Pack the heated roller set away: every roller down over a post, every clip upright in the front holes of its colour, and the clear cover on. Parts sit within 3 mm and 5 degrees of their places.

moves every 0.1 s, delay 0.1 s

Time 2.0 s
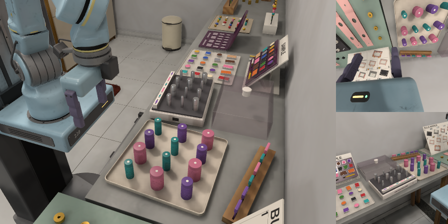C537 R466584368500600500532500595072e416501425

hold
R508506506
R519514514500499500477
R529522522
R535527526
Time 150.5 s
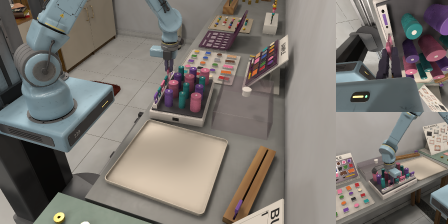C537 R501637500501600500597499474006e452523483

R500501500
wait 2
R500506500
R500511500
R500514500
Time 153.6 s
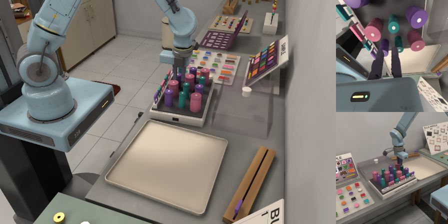C537 R513627462501600500594500467019e454517464

R515506450499503500500
R515506448499504500500
R515505449500503500500
R515505449500503500500
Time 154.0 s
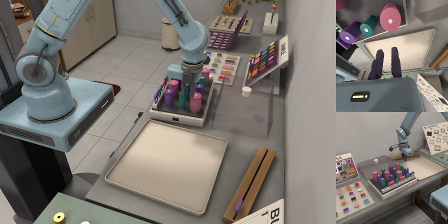C537 R520629439500600500593500462019e461520453

R515505449500503500500e515511470
R514505450500503500500e514512470
R515505449500503500500e514514471
R515505450500503500500
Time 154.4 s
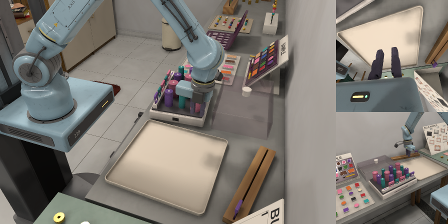C537 R526631417500600500591500458019e468525441

R515505450500503500500
R515505448499503500500
R516505448499503500500
R515505450500503499500
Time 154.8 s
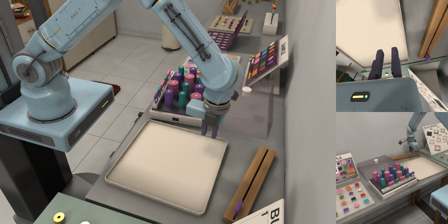C537 R533634394500600500589500454019e474533428

R515505449500503499500
R515505448500503500500
R516506449500503500500
R516507448499503500500
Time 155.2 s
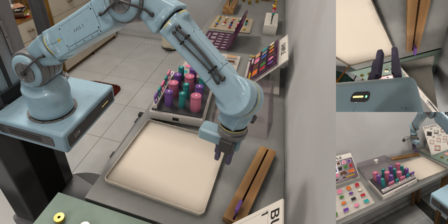C537 R539636372500600500587500450019e479545415

R514509451499503500500
R511516462500502499500
R508522474500502499500
R505516487
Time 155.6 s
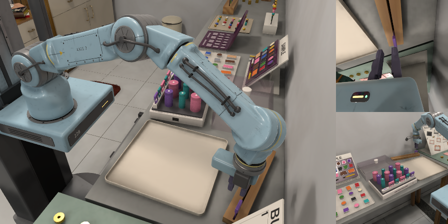C537 R545641353500600500584500446019e483562401

hold
hold
hold
R500507500
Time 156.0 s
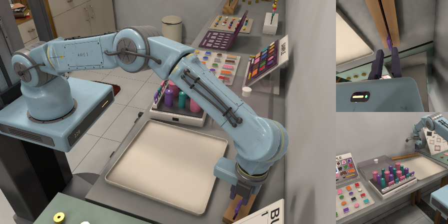C537 R546644351500600500584500446019e484567398

R500513499
R500516499
R500513500500500500481
R499510501
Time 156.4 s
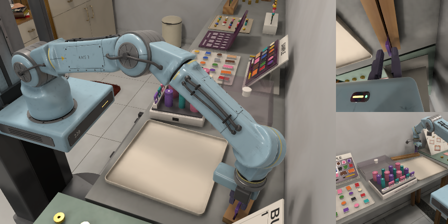C537 R546649350500600500584500446019e485570397

R498505501
hold
hold
hold
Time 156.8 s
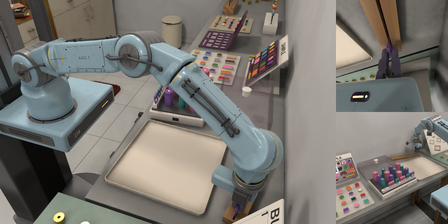C537 R545651351500600500584500446007e485570397

hold
hold
R500482500
R500464501
R498454510500499500500
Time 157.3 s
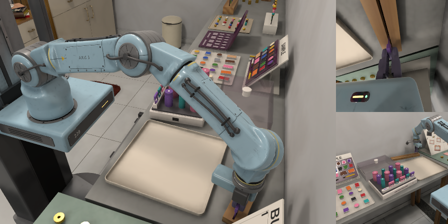C537 R545648351500600500584500446006e484569398

R495457521500498500500
R491465534500498500500
R489476544500497500500
R488486550500497501500
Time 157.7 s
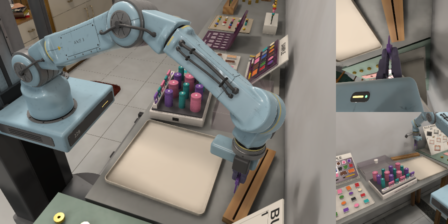C537 R543630359501600499585499448006e481552406

R487492552500497501500
R487495551500497500500
R487495551500497500500
R486494552
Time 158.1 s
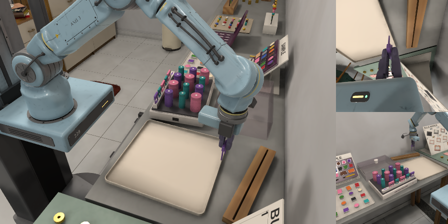C537 R537626382501600499588499452006e476537421

R487495551501498500500
R487495551501497500500
R487495552500497501500
R487495552500497501500e485484525
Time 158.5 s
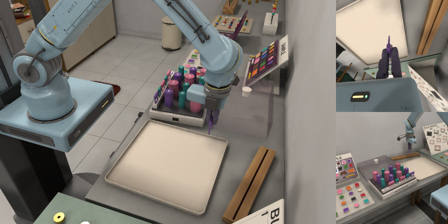C537 R532624404501600500589499455006e470527434

R487495551500497500500e484485522
R487495551500497500500
R487495553500497500500
R487495552500497500500
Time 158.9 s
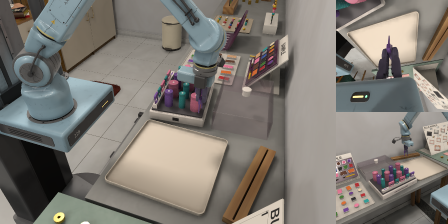C537 R526621427501600499591499459006e463521445

R487495550501498500500
R487495551501497500500
R487496551500497501500
R487495552500497500500
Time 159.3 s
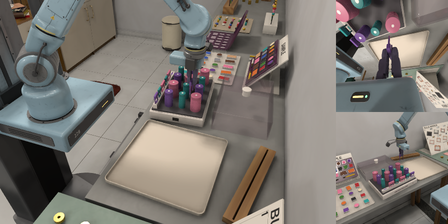C537 R520619450501600500593499463006e456517456

R487495551500497500500
R487495550500497500500
R487495551500497500500
R487496552500497500500
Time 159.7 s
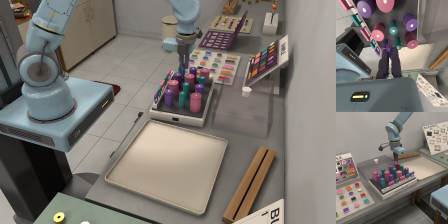C537 R514617473501600500595499467006e450515466

R487497553501497500500
R488500552
R488505549500498500500
R489517544500497500500
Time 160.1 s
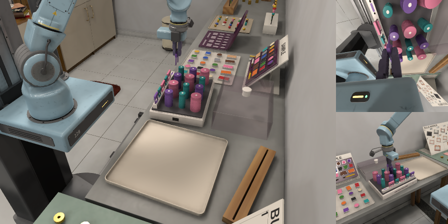C537 R508616496501600500596499471006e446516475

R490529537500497500500
R495537521
R498538508
R500525500
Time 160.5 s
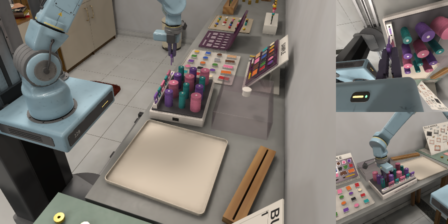C537 R504627512501600500597499474006e449522486

hold
hold
hold
R501506500
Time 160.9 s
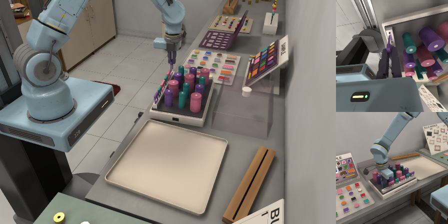C537 R504633512501600500597499474006e451525487

R500511500
R500511500
R500508500
hold
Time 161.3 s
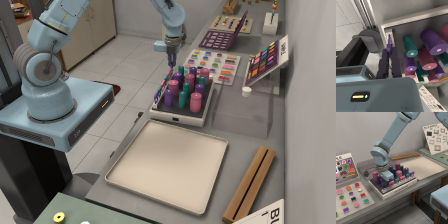C537 R505637512501600500597499474006e453527488

hold
hold
R500506500
R500511500
R500514500
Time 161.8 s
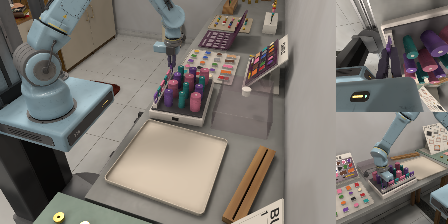C537 R505638512501600500597499474006e454527489

R500515500
R500512500
hold
R500504500
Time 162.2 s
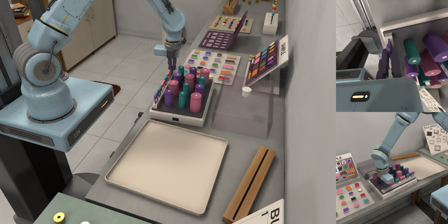C537 R505641512501600500597499474006e455529490

R500500499
R500499499
R500499500
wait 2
R500499500500500500512
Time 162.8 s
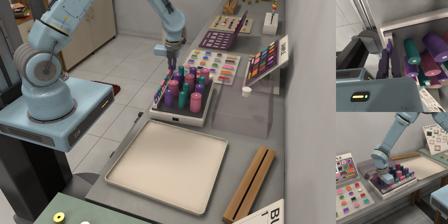C537 R505641512501600500597499474006e455529489

hold
hold
hold
hold
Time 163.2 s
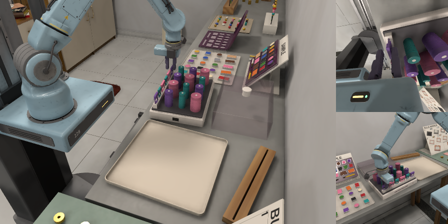C537 R505641512501600500597499474019e455529489

hold
R501483499
R504466498500499500500
R514461491500494500500
R527466483499489500528
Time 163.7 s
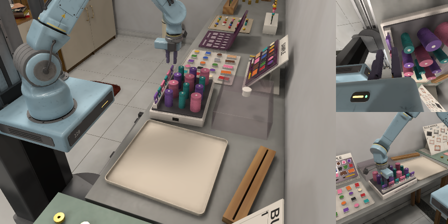C537 R506631511501600500597499476019e452525487

R537479476500486500500
R542491474500485500500
R546498472500485500500
R546500471500485500500
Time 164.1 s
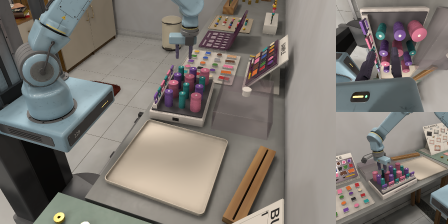C537 R523623500501600500600499497045e457525479

R545500471500484500500
R546500472500484500500
R547501472500484500500
R546501471500485500500
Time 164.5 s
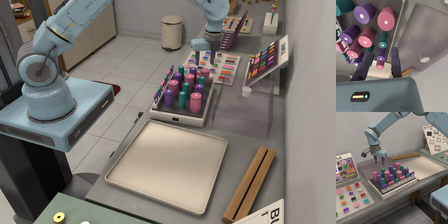C537 R543623488500600500598500521047e471533471

R545500472500485500500
R544500473500485499500
R541501475500486499500
R536502478500487500500
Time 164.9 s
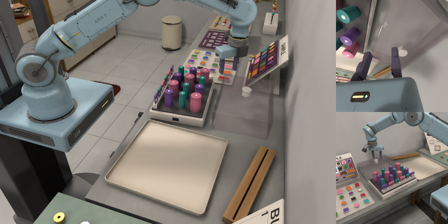C537 R563623475500600500590500543047e484548462

R531504482500489500500
R525514485500491499500
R519520489500494499500
R510513495500497499500
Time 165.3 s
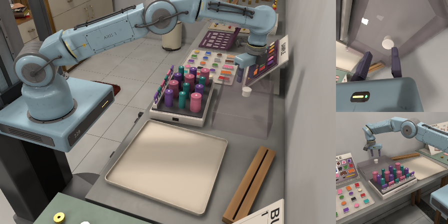C537 R575627467500600500583500556047e493566457

hold
hold
R500500500500500500500
hold
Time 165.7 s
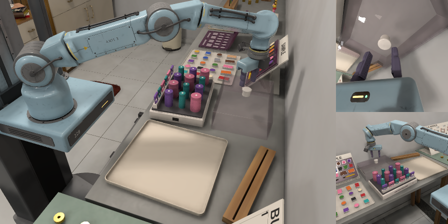C537 R576629466501600500582500557047e495572456

R500503500
R501512500
R501521500
R500525500
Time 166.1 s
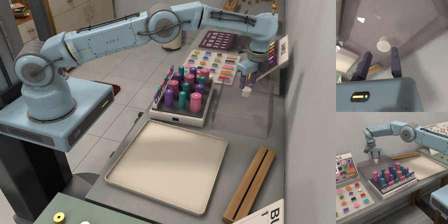C537 R577633466501600500582500558047e496573456

R499522500500500500460
R499513499500500500460
R499505499500500500460
R499501499500500500466
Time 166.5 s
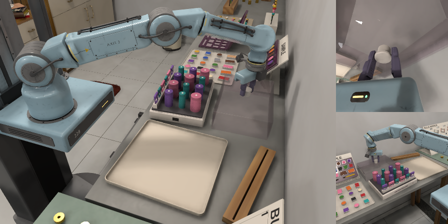C537 R576640466500600500582500558033e496575456

hold
hold
hold
hold
R500484500
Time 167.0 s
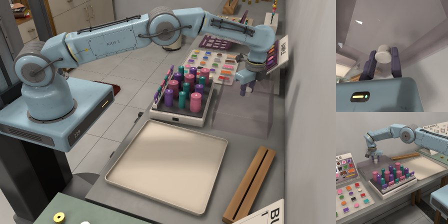C537 R576640466500600500582500557033e496575456

R499465500
R496450501
R492446503
R486446504
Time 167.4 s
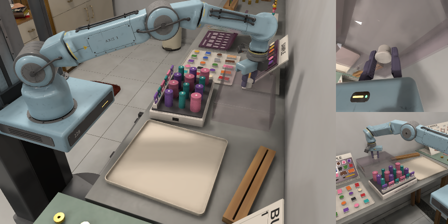C537 R575628466500600500582500558033e495569456

R479449506
R471460508500499500500
R465471510e469448500
R460480512
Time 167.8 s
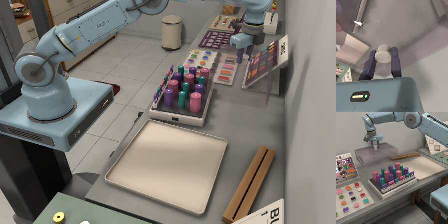C537 R567607469501600500581499558033e486549457

R456489512500499501500
R453495514
R450499514500499501500
R447501514500499500500
